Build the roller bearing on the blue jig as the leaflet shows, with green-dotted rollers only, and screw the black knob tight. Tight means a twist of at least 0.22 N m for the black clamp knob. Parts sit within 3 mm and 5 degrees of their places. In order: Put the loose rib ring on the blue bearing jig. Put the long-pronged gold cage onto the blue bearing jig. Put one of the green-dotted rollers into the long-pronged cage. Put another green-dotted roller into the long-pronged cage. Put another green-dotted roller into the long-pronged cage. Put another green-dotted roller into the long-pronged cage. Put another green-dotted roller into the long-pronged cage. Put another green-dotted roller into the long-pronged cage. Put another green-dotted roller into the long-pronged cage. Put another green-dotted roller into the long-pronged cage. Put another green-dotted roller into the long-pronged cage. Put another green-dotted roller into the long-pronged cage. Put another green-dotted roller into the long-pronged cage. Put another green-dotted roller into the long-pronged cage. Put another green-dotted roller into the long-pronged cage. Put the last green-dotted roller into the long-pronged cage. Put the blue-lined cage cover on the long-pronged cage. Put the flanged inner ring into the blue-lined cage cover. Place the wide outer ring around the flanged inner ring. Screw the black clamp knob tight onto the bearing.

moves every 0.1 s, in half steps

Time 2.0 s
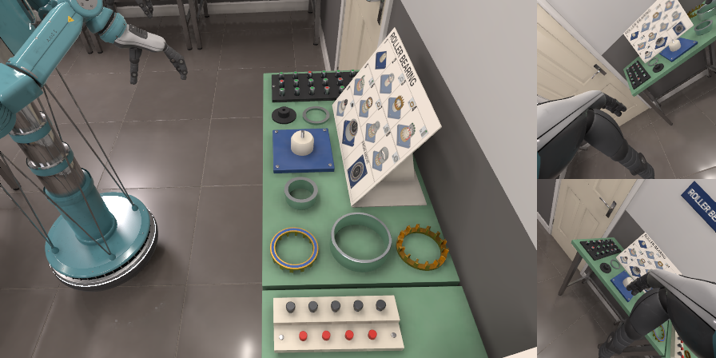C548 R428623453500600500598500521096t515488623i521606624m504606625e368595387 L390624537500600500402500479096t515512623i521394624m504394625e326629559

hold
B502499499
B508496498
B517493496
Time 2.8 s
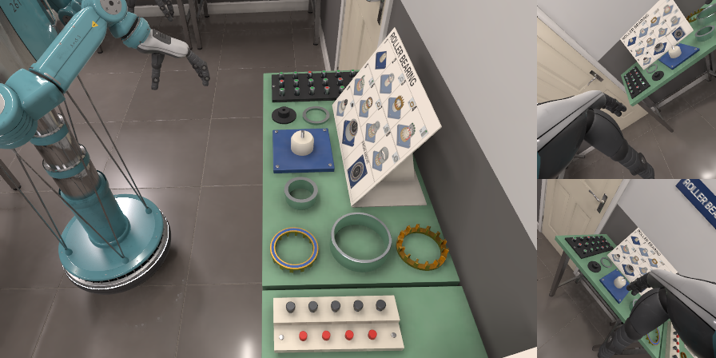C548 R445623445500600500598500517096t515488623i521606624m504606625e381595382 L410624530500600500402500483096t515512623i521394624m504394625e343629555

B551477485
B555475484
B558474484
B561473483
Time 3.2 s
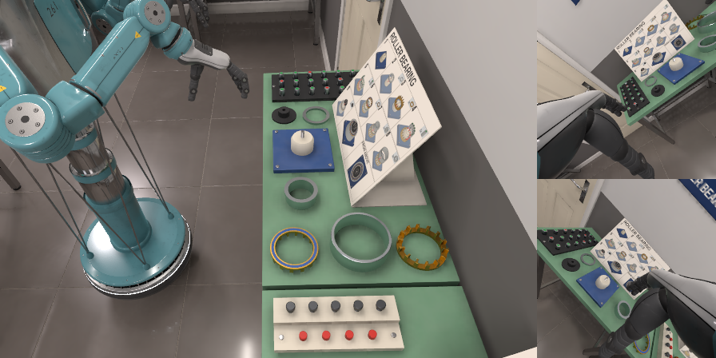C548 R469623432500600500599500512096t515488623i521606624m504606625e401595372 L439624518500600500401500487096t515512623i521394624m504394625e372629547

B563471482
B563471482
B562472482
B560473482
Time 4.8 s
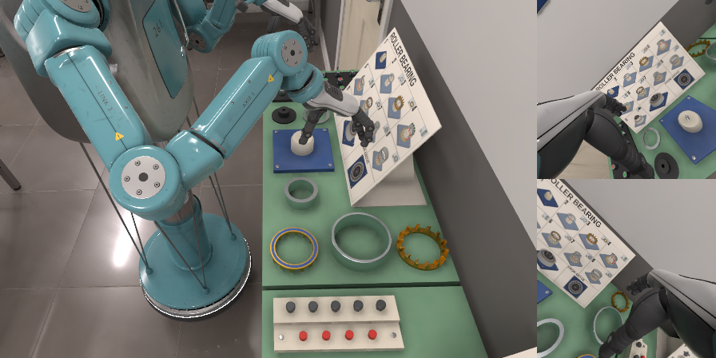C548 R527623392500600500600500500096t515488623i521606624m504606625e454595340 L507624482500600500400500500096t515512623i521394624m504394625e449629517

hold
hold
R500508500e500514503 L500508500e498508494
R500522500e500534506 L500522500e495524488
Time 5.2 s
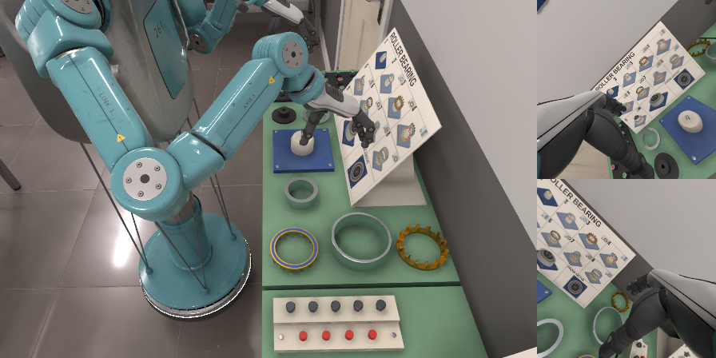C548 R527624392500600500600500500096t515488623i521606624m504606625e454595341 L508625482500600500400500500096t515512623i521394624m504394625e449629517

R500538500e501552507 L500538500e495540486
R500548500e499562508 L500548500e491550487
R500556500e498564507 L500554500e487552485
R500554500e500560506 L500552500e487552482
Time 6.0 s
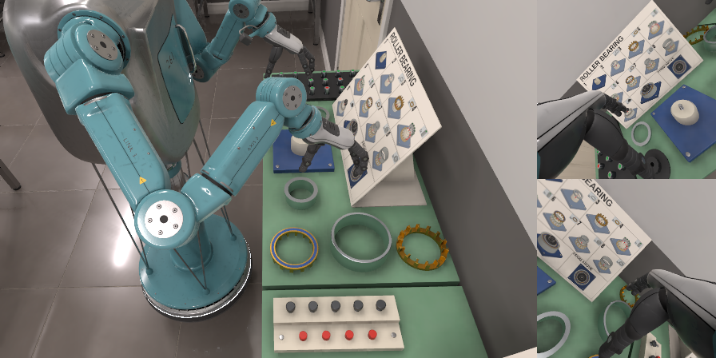C548 R527644392500600500600500500096t515488623i521606624m504606625e454619343 L508645482500600500400500500096t515512623i521394624m504394625e445650511

R500542500e504554504 L500542500e495546483
R500538500e504552504 L500538500e498544483
R500526500e508548503 L500526500e507540481
Re507530505 Le507522483
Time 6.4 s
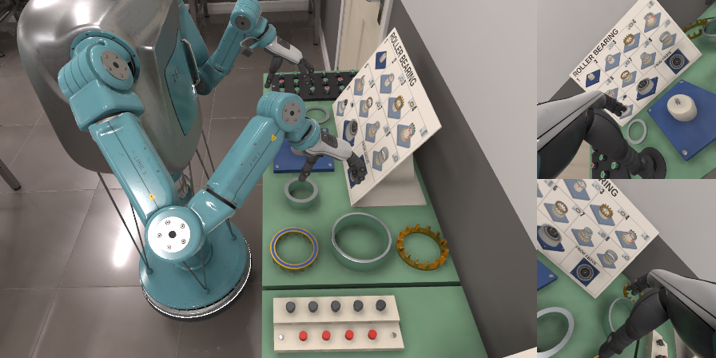C548 R527651392500600500600500500096t515488623i521606624m504606625e455630344 L508652482500600500400500500096t515512623i521394624m504394625e445659507

hold
hold
L497502500
hold
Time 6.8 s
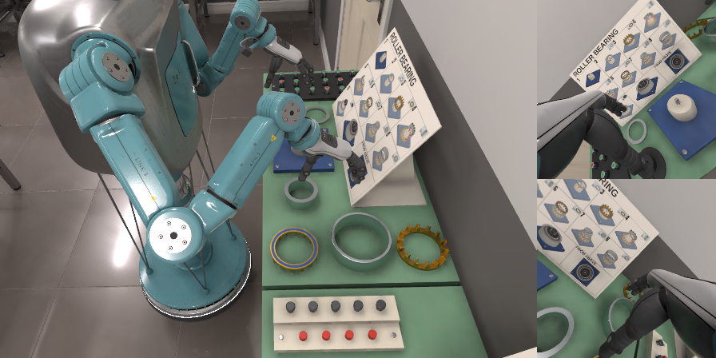C548 R527651392500600500600500500096t515488623i521606624m504606625e455631344 L508652482500600500400500500096t515512623i521394624m504394625e445659506

L500502500
Rm500499500
Ri498500500m500485500
Ri496500500m500453485
Ri495500500m501446465
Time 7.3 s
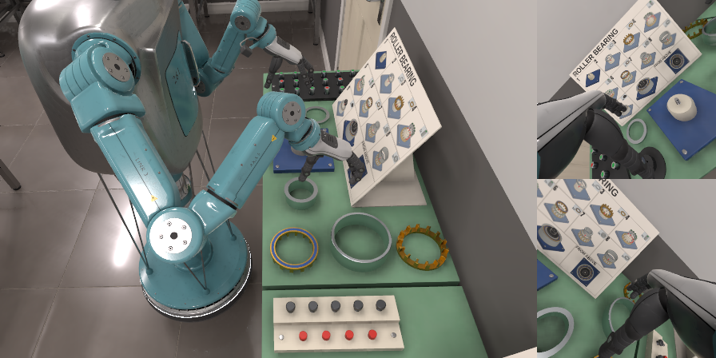C548 R527651392500600500600500500092t515488623i519605624m504584623e455631344 L508652482500600500400500500096t515512623i521394624m504394625e445659506

Rm502460454
Ri498500500m502483466
hold
Rm501499494
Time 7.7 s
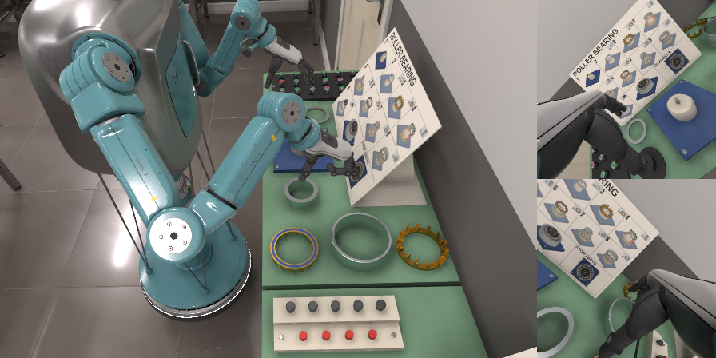C548 R527651392500600500600500500072t515488623i516605624m506544576e455631344 L508652482500600500400500500096t515512623i521394624m504394625e445659506

Rm500500498
R496500501503500500500t500505501i500495501 L505500503500508500500
R491500502510500499500t500511501i500489501 L515500508500522500500e519498537
R487500503516500500500t500512501i500488501 L523500511500534500500e530496559
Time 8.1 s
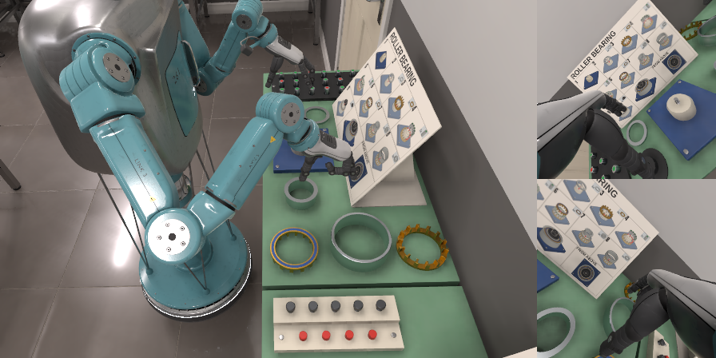C548 R526651393500600503600500500063t515493624i516599625m506544575e454631343 L509652483500600500400500507096t515512623i521394624m504394625e447659509

R486502505518500500500t500513500i500488500 L526500514500538500500e531492566
R484502503517500501500t500512500i500487500 L526500514499538499500e529488563
R484500503517500501500t500512500i500487500 L526500514499538499500e527486564
R486500505518500500500t500513500i500487500 L526500514500538500500e527482564
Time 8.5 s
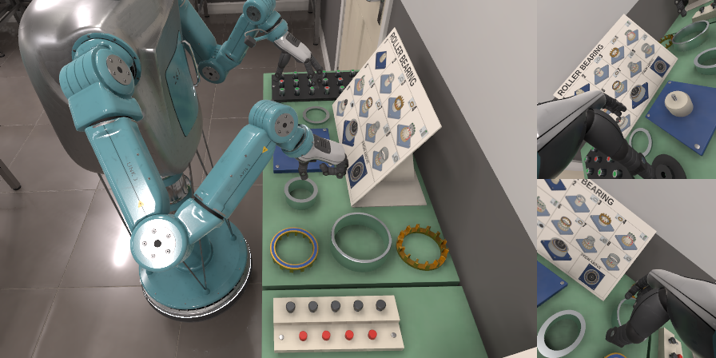C548 R523651394500599515600500500039t515509624i516582625m506544575e449632341 L515652486500600500406500534096t515512623i521394624m504394625e453657522

R486502505518500500500t500511500i500488500 L526500514500538500500e526478563
R484504503520500501500t500509500i500495500 L525500513499538501500e522478555
R484504503518500503500t500507500i500496500 L525502513497536500500
R486506505517500501500t500501500i500496500 L526504514499536499500
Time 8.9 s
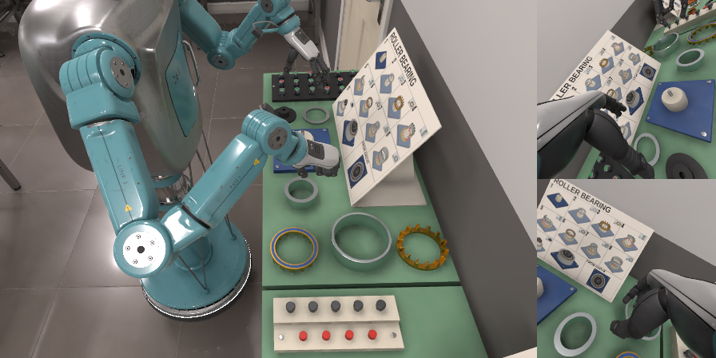C548 R520651395500596529600500500022t515521624i516572625m506544574e443632338 L520652488500600500419500558096t515512623i521394624m504394625e458652533

R486508505518500500500t501512497i501483496m500500497 L525508513500538500500
R486510505518500500500t500502500i499498500m500500499 L525510513500538500500
R484512503516500500500t501511498i501492498m500500499 L522514513500538500500
R484518506510500499500t499497501i499507502m500500502 L525528513500532500500
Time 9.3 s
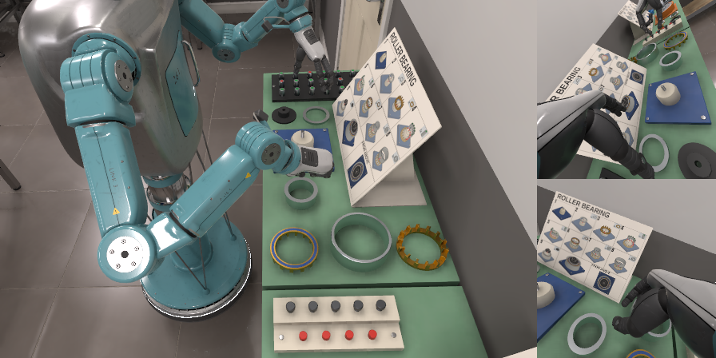C548 R517653397500592540600500500011t516528624i516564624m506543573e436633337 L525654491500600500438500578096t515512623i521394624m504394625e462649537

R484526506506500500500 L529550517500522500500
R487530506 L526570514500512500500
R493528504 L515588508
R497522503 L505586503
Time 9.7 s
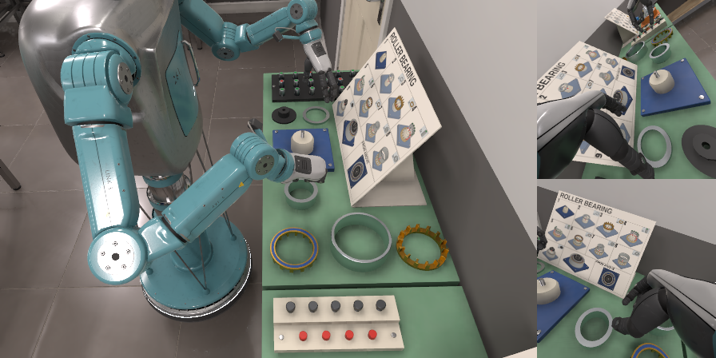C548 R514658398500591543600500500016t515525624i515569626m506544574e432635337 L530668494500600500447500585096t515512623i521394624m504394625e460650539

R497516500t500499500 L500568500
R499510499 L500542500
R500506500
L500504500
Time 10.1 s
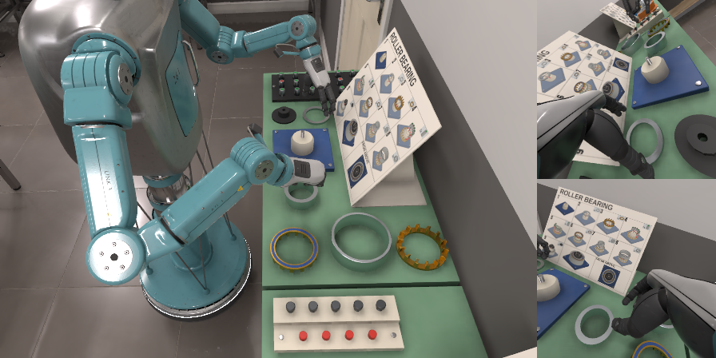C548 R514661398500591542600500500017t515524624i515569626m506544575e431636338 L530678494500600500447500585096t515512623i521394624m504394625e457652539

hold
hold
L500500500
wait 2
L500518500499502499500
L501536499
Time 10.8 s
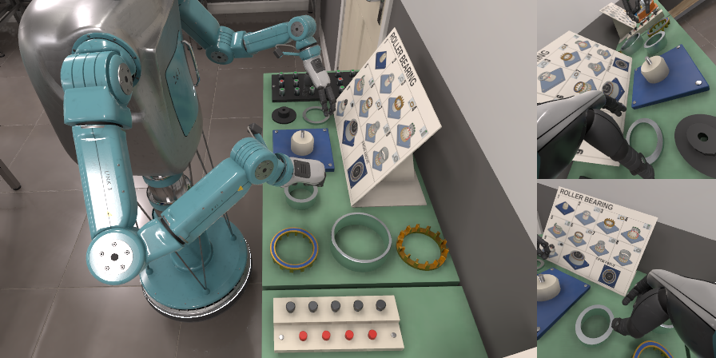C548 R514661398500591542600500500017t515524624i515569626m506544575e431636338 L530679494500600500447500585096t515512623i521394624m504394625e456652539

L501542499
L500538500e488510489
L500536500
L500532500
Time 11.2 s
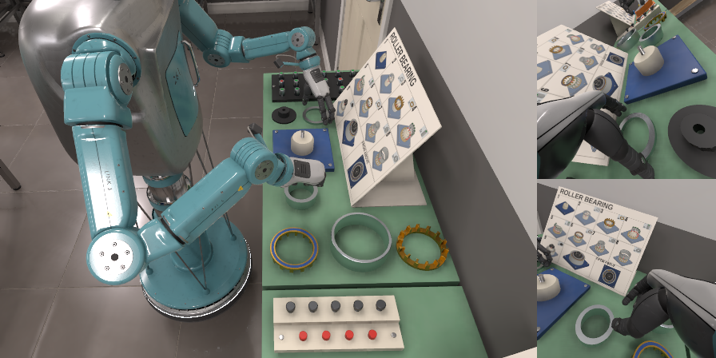C548 R514661398500591542600500500017t515524624i515569626m506544575e431636338 L530687494501600500447501585096t515512623i521394624m504394625e454654537

L501520501
L499510501500500500500
L499508501
Lt500498501i500502501m500504501
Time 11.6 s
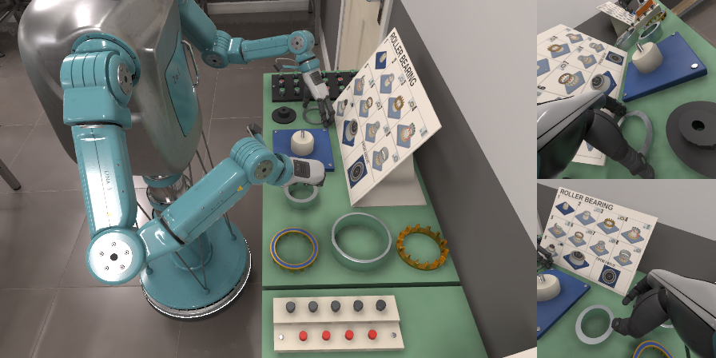C548 R514661398500591542600500500017t515524624i515569626m506544575e431636338 L530689494502600498447502585096t515512623i521394624m504394625e453654537

Lt500492501i500508501m500509500
Lt500489501i500511501m500513500
Lt500492501i500505500
Lt500492501i500504500m500507501
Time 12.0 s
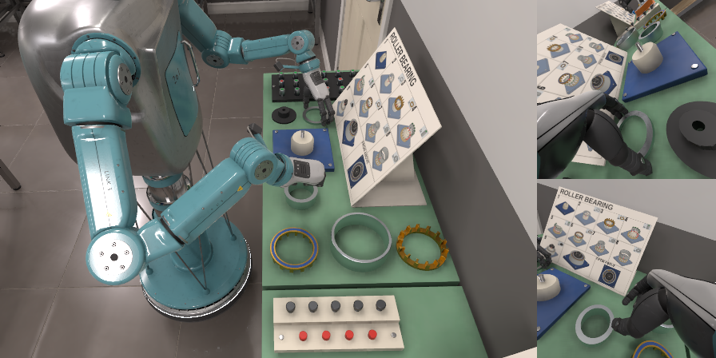C548 R514661398500591542600500500017t515524624i515569626m506544575e431636338 L530688494501600499447502585087t515506624i521405625m504403624e453654537

Lt500490502i500504501m500503501
Lt501475502i500514501m500508501
Lt502461499i499522500m500513500
L499506501t502459497i499524499m500513500
L499488501i499524499
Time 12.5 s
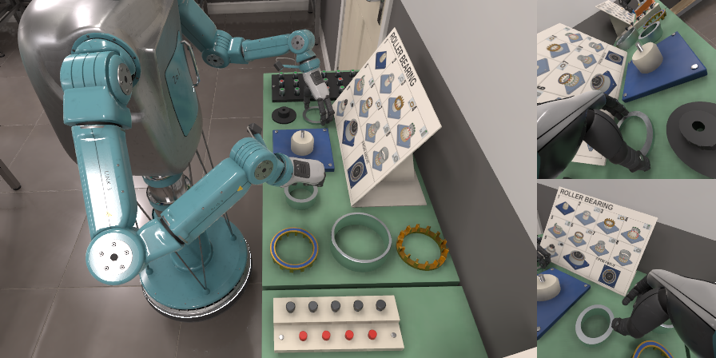C548 R514661398500591542600500500017t515524624i515569626m506544575e431636338 L530688494501600499447501585079t515501625i521408626m504407625e453654537

L500464500t502462497
L500428497t502465497i499523499
L496406490t502466498
L489406467t502468498i499522499m500510499
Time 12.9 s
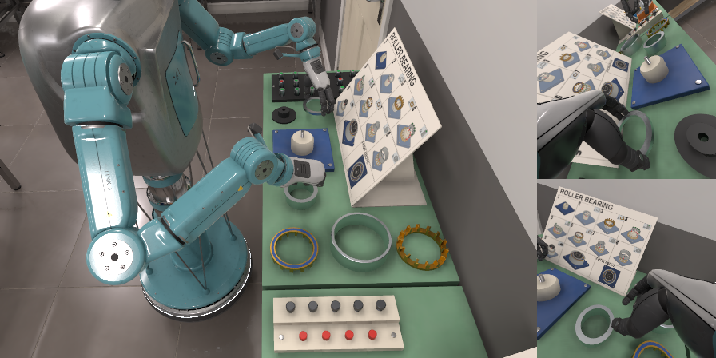C548 R514661398500591542600500500017t515524624i515569626m506544575e431636338 L530676493501600499447501585078t515500625i521407626m504406625e457652538

L481422442t502469499i499521500
L473450418t502471499i499520500m500509499
L468476403t501473499i499518500
L465492397t501474500m501508500e511502467
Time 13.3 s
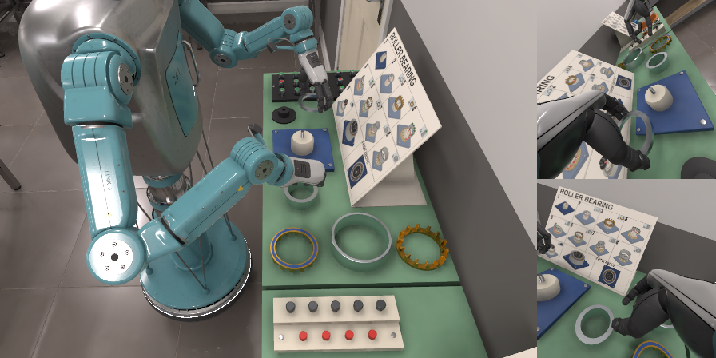C548 R514661398500591542600500500017t515524624i515569626m506544575e431636338 L525665477501600500447501585079t515500625i521407626m504406625e461652531

L465498397t501475500i500517501e518492484
L466504402t501476500i500516501m500507500e526484493
L469512410t501477500m500507500e527482495
L481528442t501475500i499517500e511492498
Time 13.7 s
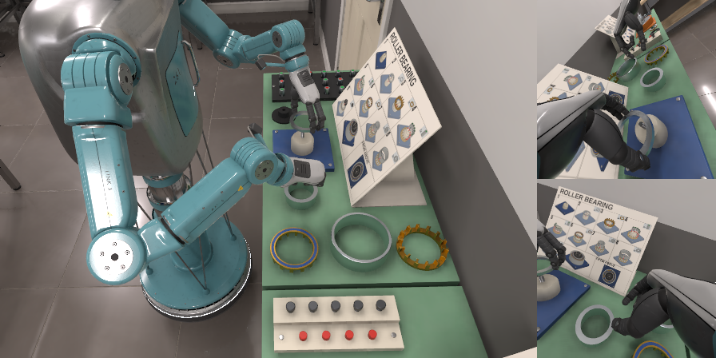C548 R514661398500591542600500500017t515524624i515569626m506544575e431636338 L518666457501600500447500585079t515500625i522407626m504406625e466649528

L490538474m500508500
L498528494
L500512500
hold
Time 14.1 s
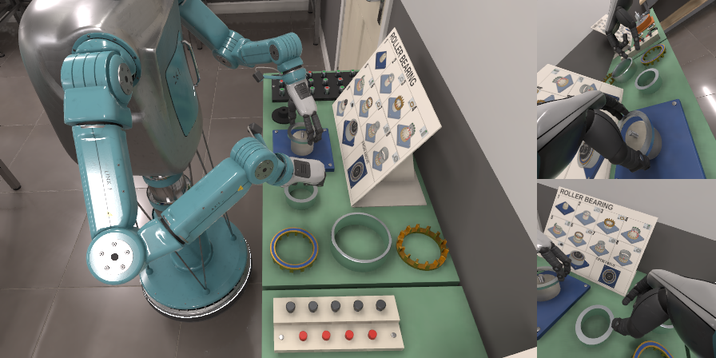C548 R514661398500591542600500500017t515524624i515569626m506544575e431636338 L516671454501600500447501585079t515500625i521407626m504406625e465650528

hold
Lt500477500i499516501m501507500
hold
hold
L497512500502500496500t501475500i499518500
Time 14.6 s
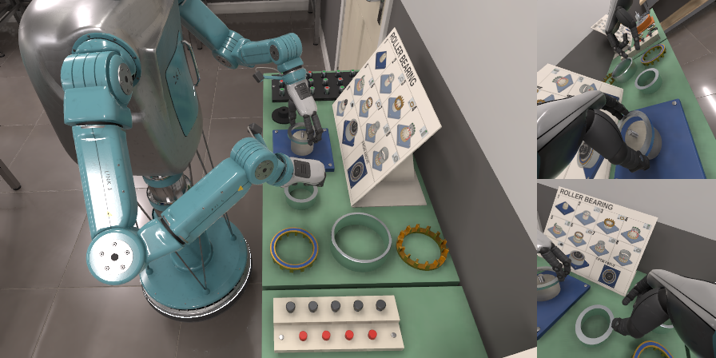C548 R514661398500591542600500500017t515524624i515569626m506544575e431636338 L517671454501600499447501585079t514500625i521407626m505406625e464650528

L497524500505500490500t501473500i499519500m500509500
L497530500
L499530499
L500536500
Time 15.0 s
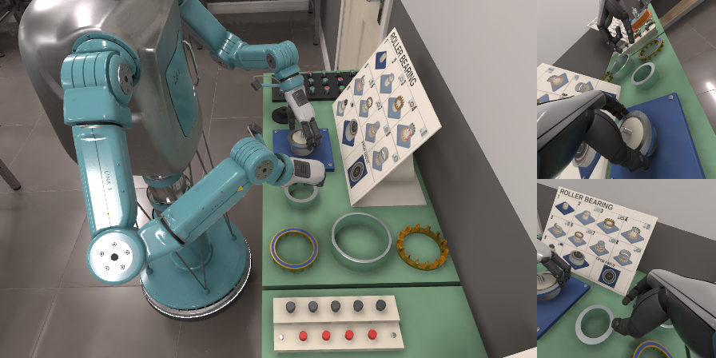C548 R514661398500591542600500500017t515524624i515569626m506544575e431636338 L516677454505600501447501585079t514501625i521407626m504406626e462651529

L501540501t502473499
L500534500
L500526500t501479501i499514501m500506500
L500514500t500493501i500505501m500502500
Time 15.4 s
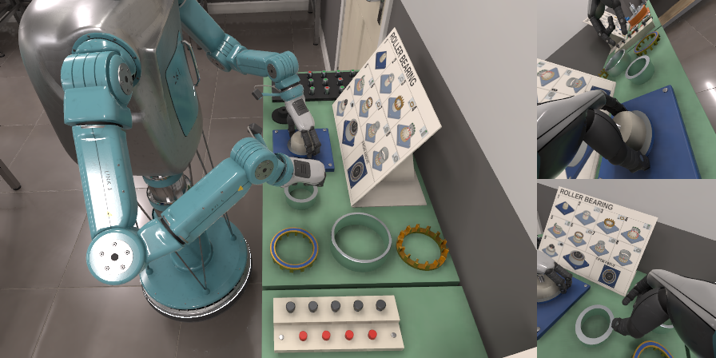C548 R514661398500591542600500500017t515524624i515569626m506544575e431636338 L516684454505600501447501585079t515501624i521407626m504406626e459653529

Lt500501500i500499500m500499500
Lt500501500i500499500m500499500
Lt500501500i500498500m500498500
Lt500502500i500498500m500497500
Lt500505500i500495500m500493500
Lt500508499i500494500m500490500
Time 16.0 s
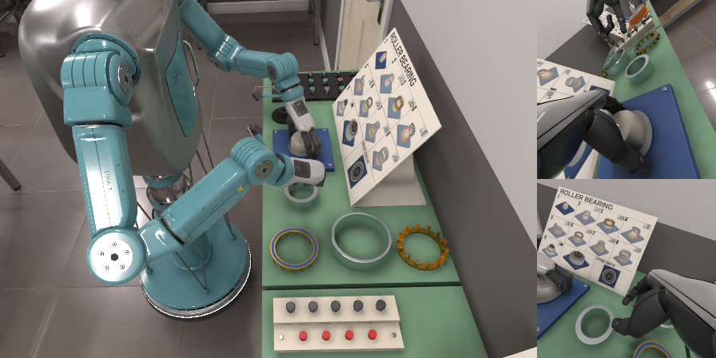C548 R514661398500591542600500500017t515524624i515569626m506544575e431636338 L516684454505600501447502585088t514505624i521402626m504402625e459653529

Lt501507498i500495499m500491499
Lt501505498m500494499
L500498500t501500500m500498500
L500480500t500498501i500496499m500502500
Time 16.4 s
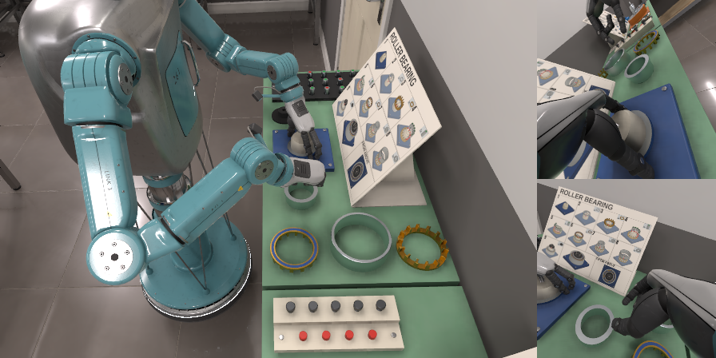C548 R514661398500591542600500500017t515524624i515569626m506544575e431636338 L516684454505600501447501585096t515512623i521400626m504393625e459653529

L500458500t500498501i500495498
L501436499i500496499
L500424500m500501500
L500432500
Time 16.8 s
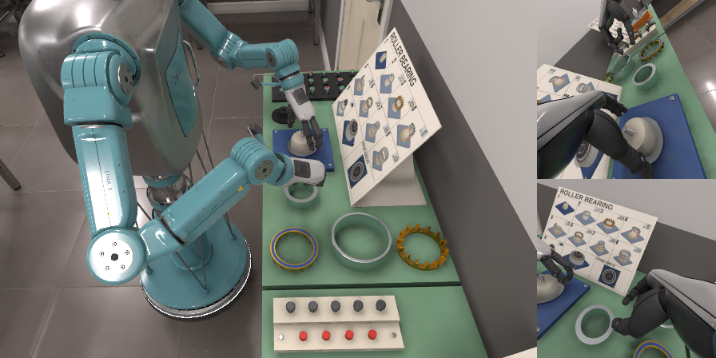C548 R514661398500591542600500500017t515524624i515569626m506544575e431636338 L516673454505600501447502585096t515510624i521397625m504395625e463650528

L500450500
L501474499
L499490499
hold
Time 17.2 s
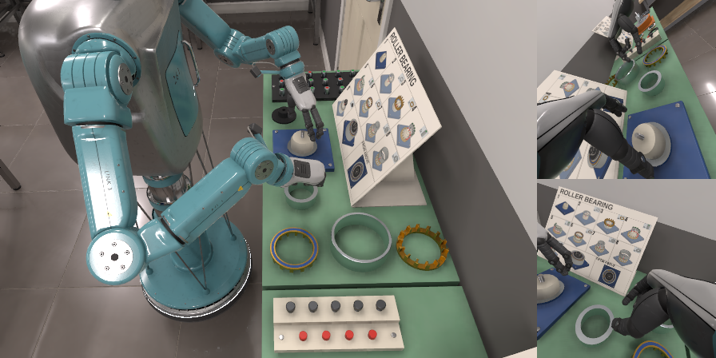C548 R514661398500591542600500500017t515524624i515569626m506544575e431636338 L516666454505600501447501585096t515510624i521397625m504396625e466649528

L500500500
hold
Lm500502501
Li498499500m500515499
Lt500501500i496499499m500546484
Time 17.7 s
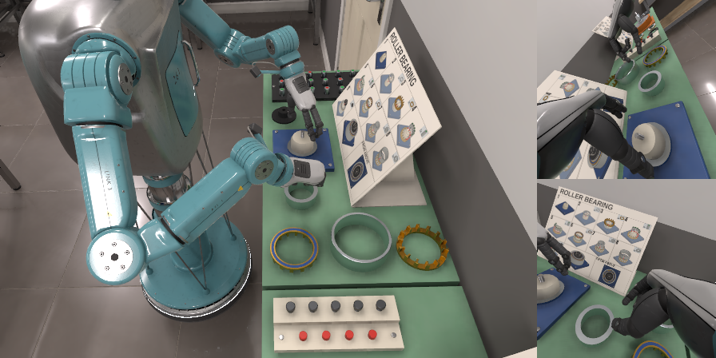C548 R514661398500591542600500500017t515524624i515569626m506544575e431636338 L516666454505600501447501585094t515510624i520396625m504407624e466649528

Lt500502500i495498499m501552464
Li496498499m502539454
Lm502516467
Lm501504485
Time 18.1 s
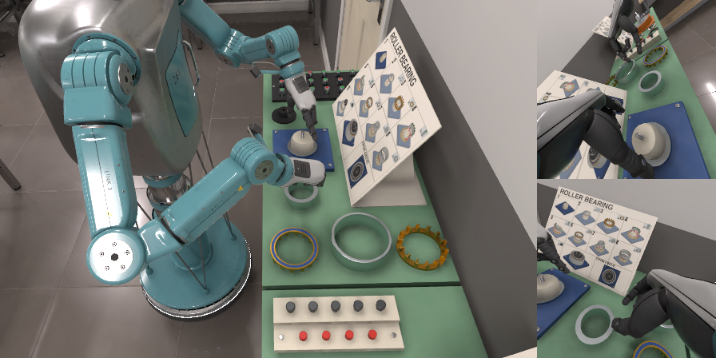C548 R514661398500591542600500500017t515524624i515569626m506544575e431636338 L516666454505600501447501585071t516512623i515394624m506456577e466649528

Lm500501495
hold
Lm500500499
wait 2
B500498500
B501491501
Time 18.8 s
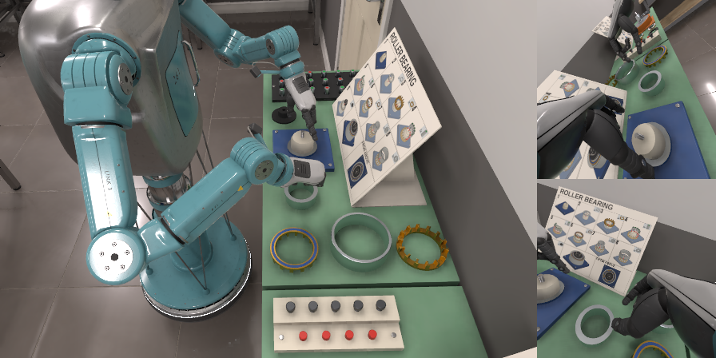C548 R514661398500591542600500500017t515524624i515569626m506544575e431636338 L516666454505600501447501585071t516512623i515394624m506457574e466649527

B503481503
B504470504
B506460505
R500500497 B507452506
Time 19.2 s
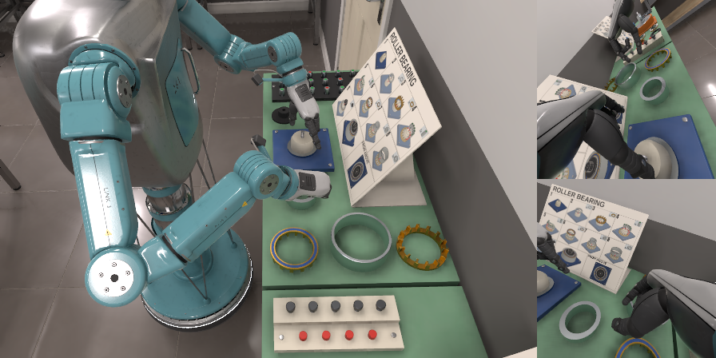C548 R516661387499591542600500501017t515524624i515569626m506544575e434636326 L518666443505600501446502584071t516512623i515394624m506457574e467649516

B508446507
B509441507
B510437508
B510435508
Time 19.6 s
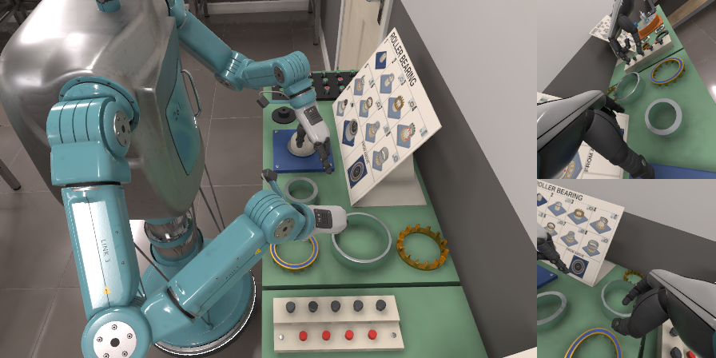C548 R522661364499591542600500503017t515524624i515569626m506544575e441636301 L522666420505600501445502583071t516512623i515394624m506457574e470649492

B510434508
B510435508
B510437508
B510441508
